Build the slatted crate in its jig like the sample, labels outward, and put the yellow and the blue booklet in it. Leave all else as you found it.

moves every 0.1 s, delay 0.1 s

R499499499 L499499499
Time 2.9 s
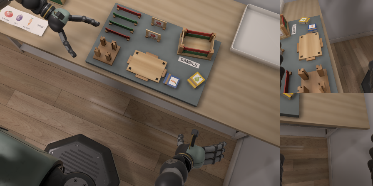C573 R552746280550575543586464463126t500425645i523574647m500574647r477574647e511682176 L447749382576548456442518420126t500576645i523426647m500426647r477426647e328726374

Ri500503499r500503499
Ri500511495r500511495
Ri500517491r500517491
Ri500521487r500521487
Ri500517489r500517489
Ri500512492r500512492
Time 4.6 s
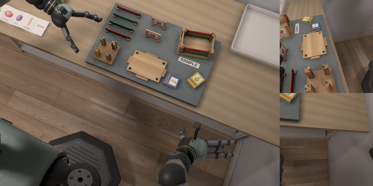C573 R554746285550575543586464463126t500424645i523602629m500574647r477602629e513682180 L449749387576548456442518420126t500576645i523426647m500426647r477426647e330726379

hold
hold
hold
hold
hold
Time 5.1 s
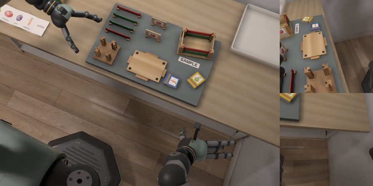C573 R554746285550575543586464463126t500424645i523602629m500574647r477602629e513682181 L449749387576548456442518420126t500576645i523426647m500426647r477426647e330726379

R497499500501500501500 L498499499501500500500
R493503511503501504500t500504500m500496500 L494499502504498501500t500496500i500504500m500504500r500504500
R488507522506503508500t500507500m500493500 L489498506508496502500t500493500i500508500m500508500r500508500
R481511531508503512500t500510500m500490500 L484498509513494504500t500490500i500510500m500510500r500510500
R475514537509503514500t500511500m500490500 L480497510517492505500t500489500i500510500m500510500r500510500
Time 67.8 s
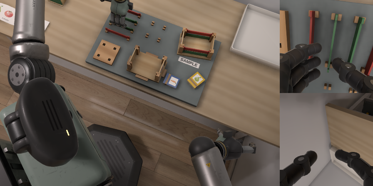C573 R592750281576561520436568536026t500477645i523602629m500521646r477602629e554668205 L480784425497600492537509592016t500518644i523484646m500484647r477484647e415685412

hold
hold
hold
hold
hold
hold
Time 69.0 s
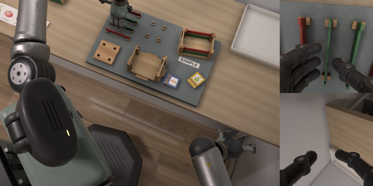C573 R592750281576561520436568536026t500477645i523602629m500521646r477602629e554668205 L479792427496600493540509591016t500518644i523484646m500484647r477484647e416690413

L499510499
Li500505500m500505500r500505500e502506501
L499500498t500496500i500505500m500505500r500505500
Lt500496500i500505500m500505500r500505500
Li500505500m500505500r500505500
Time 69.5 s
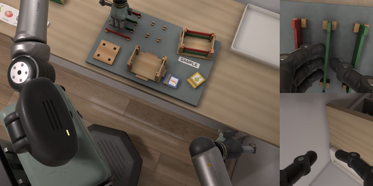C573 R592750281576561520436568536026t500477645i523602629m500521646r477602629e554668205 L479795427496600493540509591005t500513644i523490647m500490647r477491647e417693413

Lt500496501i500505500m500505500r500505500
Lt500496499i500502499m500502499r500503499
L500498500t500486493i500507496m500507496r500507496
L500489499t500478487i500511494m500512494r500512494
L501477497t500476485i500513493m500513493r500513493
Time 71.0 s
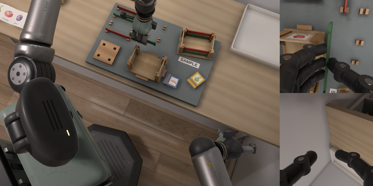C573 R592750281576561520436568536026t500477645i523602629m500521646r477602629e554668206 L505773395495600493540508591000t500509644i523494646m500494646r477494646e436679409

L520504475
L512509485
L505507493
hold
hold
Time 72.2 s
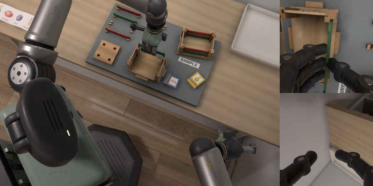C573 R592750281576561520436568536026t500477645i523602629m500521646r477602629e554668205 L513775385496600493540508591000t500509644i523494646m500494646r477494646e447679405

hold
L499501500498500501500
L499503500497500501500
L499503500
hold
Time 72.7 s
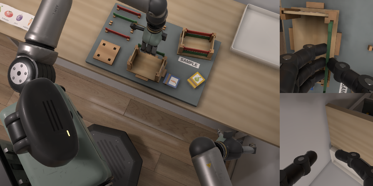C573 R592750281576561520436568536026t500477645i523602629m500521646r477602629e554668205 L513777385495599490540511591000t500509644i523494646m500494646r477494646e447680405

hold
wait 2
L499499500
L499501500
L499503500
L499504499
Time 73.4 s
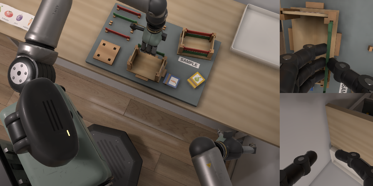C573 R592750281576561520436568536026t500477645i523602629m500521646r477602629e554668205 L513777386495599490540511591000t500509644i523494646m500494646r477494646e447680405

L499503499
hold
L499500500t500478488i500515493m500514494r500515493
hold
hold
L499510500
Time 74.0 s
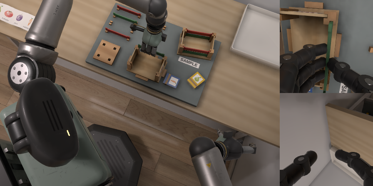C573 R592750281576561520436568536026t500477645i523602629m500521646r477602629e554668205 L513779386495599490540511591000t500509644i523494646m500494646r477494646e447681405

L499521500
L499527500
L499526500t500483491i500511495m500510495r500511495
L499519499t500494498i500504499m500504499r500504499
L499513499t500501500i500499500m500499500r500499500
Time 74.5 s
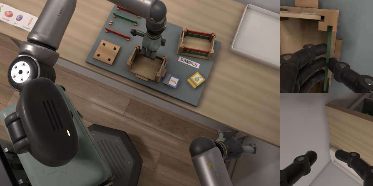C573 R592750281576561520436568536026t500477645i523602629m500521646r477602629e554668205 L513790386494599490540511591000t500510644i523494646m500494646r477494646e450687406

L499506500
L499501500t500500499r500499499
Lt500501500i500499500m500499500
Lt500503500i500497500m500497500r500497500
Lt500507500i500491499m500491499r500491500
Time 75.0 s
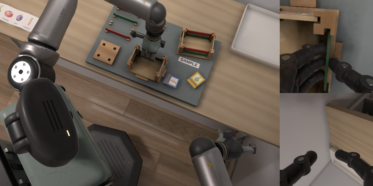C573 R592750281576561520436568536026t500477645i523602629m500521646r477602629e554668205 L513793386495599490540511591003t500512644i523492647m500492647r477492646e450689406

Lt500508500i500492499r500492500
Lt500505500i500495500m500494500
L499497499t500501501e503496498
L499488499
L499477500
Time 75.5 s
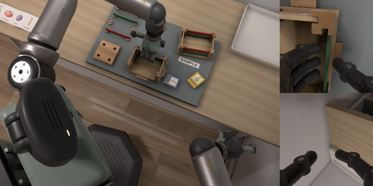C573 R592750281576561520436568536026t500477645i523602629m500521646r477602629e554668205 L513792386495599490540511591017t500519645i523484646m500484646r477484646e450688406

L495467506
L490464514
L483469526
L478479536500500500500
L475489542e475495505
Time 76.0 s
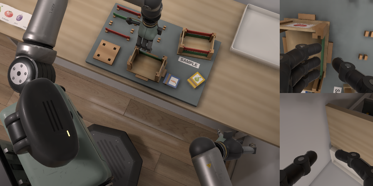C573 R592750281576561520436568536026t500477645i523602629m500521646r477602629e554668206 L507776395495599490540511591016t500518645i523484646m500484646r477484646e442681407

L474498543501500500500e478497504
L474502543
L474505543501500500500
L475507540501500499500
L476508540
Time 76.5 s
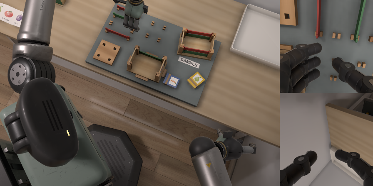C573 R592750281576561520436568536026t500477645i523602629m500521646r477602629e554668205 L494776419495599491540510591016t500518645i523484646m500484646r477484646e429681410

L478510536502500500500
L480514532
L486516522
L491515513e502505501
L496508506e503501500
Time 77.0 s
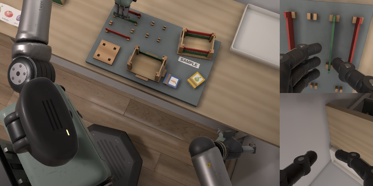C573 R592750281576561520436568536026t500477645i523602629m500521646r477602629e554668205 L484784436496600492540509591016t500518645i523484646m500484646r477484646e423686412

L498502501
hold
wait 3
L500499498
hold
L500499498
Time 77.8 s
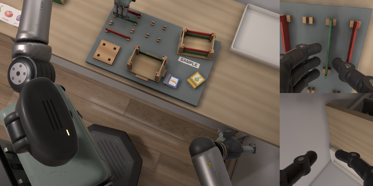C573 R592750281576561520436568536026t500477645i523602629m500521646r477602629e554668206 L483785437496600493540508591016t500518645i523484646m500484646r477484646e423686412

hold
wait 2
L499506499
L498513499e503513502
L498516499
L499516500t500498500i500501500m500501500r500501500
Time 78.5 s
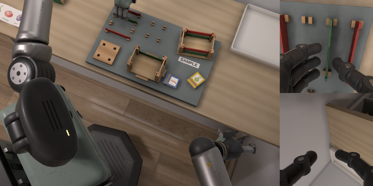C573 R592750281576561520436568536026t500477645i523602629m500521646r477602629e554668205 L483788436495600493540509591016t500518645i523484646m500484646r477484646e424689413

L500514500t500494500i500505500m500505500r500504500
L499510499
Lt500494500i500505500m500505500r500504500e502508501
L499500499t500494500i500505500m500505500r500504500
Lt500494500i500505500m500505500r500504500
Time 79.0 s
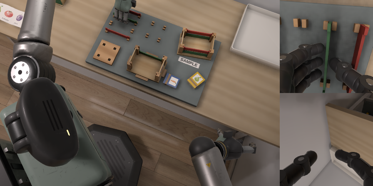C573 R592750281576561520436568536026t500477645i523602629m500521646r477602629e554668205 L483795437496600493540509591007t500513645i523489647m500488647r477487646e424693413

L500499499t500495500i500505500m500505500r500504500
Lt500499499i500500499m500501500r500505500
Lt500500499i500500499r500502500
Lt500488494i500506497m500506497r500504498
Lt500478489i500512496m500511495r500508496
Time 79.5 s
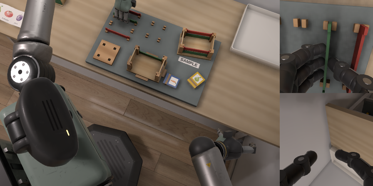C573 R592750281576561520436568536026t500477645i523602629m500521646r477602629e554668206 L483795437496600493540509591002t500510646i523491647m500491647r477491647e424693413

Lt500471483i500516493m500515493r500512493
Lt500473484r500513493
Lm500515493
Lt500475485r500513494
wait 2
L500488498
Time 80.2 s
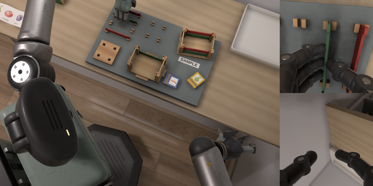C573 R592750281576561520436568536026t500477645i523602629m500521646r477602629e554668206 L483795437496600493540509591000t500507645i523492646m500492646r477492646e424693413

L500477496
L504472484
L508472471
L511476461
L513481455e504490498
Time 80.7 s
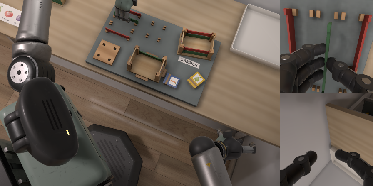C573 R592750281577561520436568536026t500477645i523602629m500521646r477602629e554668206 L485785430496600493540508591000t500507645i523492646m500492646r477492646e421689413

L513485453e510489497
L514487452
L514488452
L514489450e519488495
L513490452499499501500e522483493
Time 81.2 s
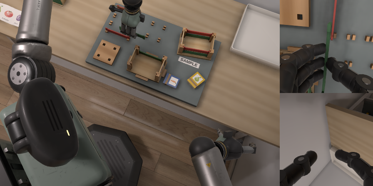C573 R592750281576561520436568536026t500477645i523602629m500521646r477602629e554668205 L493777405496600493540508591000t500507645i523492646m500492646r477492646e425685412

L513489453e524487493
L513491453e525492493
L512494455e525494493
L512497457
L511500461
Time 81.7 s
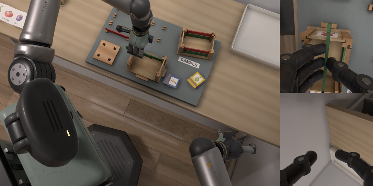C573 R592750281576561520436568536026t500477645i523602629m500521646r477602629e554668206 L500772379495600493539508592000t500507645i523492646m500492646r477492646e437678408

L507506471500500500500
L504510481
L502507491
hold
hold
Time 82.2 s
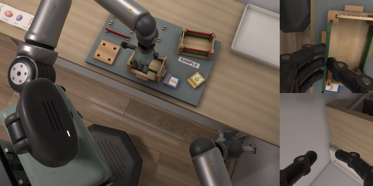C573 R592750281576561520436568536026t500477645i523602629m500521646r477602629e554668206 L504776365495600493539508592000t500507645i523492646m500492646r477492646e447679405

hold
hold
hold
L499500501
hold
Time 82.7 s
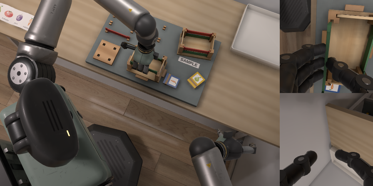C573 R592750281576561520436568536026t500477645i523602629m500521646r477602629e554668205 L504776365495600493539508592000t500507645i523492646m500492646r477492646e447679405

hold
hold
L499501500
L498503501500499501500
hold
L499500500
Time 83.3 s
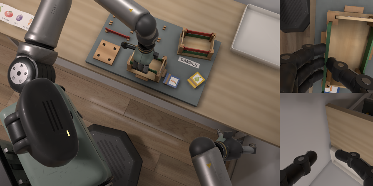C573 R592750281576561520436568536026t500477645i523602629m500521646r477602629e554668205 L504777366495600493538509592000t500507645i523492646m500492646r477492646e447680405

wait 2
L499500499
L499502499
L499504499
L499504499
L499503500
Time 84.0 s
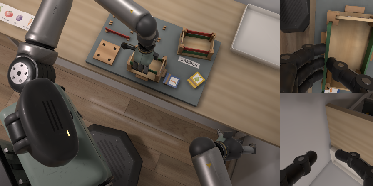C573 R592750281576561520436568536026t500477645i523602629m500521646r477602629e554668205 L504778366495600493538509592000t500507645i523492646m500492646r477492646e447680405

L499501500
hold
hold
L499510500
L499521500
L499526500e508512500
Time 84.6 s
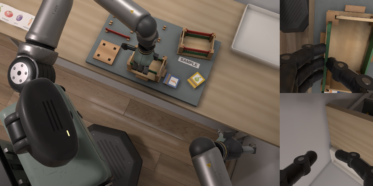C573 R592750281576561520436568536026t500477645i523602629m500521646r477602629e554668205 L504781366495600493538509592000t500507645i523492646m500492646r477492646e448682406

L500526500t500481490i500512495m500512495r500510496
L500519500t500493497i500504498m500504498r500504498
L498512500t500501500i500499500m500499500r500499500
L499506500
Lt500501500i500499500m500499500r500499500
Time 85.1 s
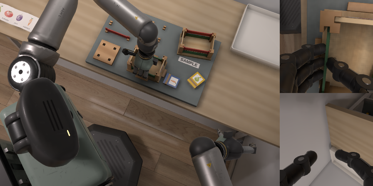C573 R592750281576561520436568536026t500477645i523602629m500521646r477602629e554668206 L504792366494600493538509592000t500509645i523491647m500491647r477491646e451688406

hold
Lt500502500i500497500m500497500r500497500
Lt500508500i500494500m500494500r500493500
Lt500509499m500494500
Lt500507500m500496500
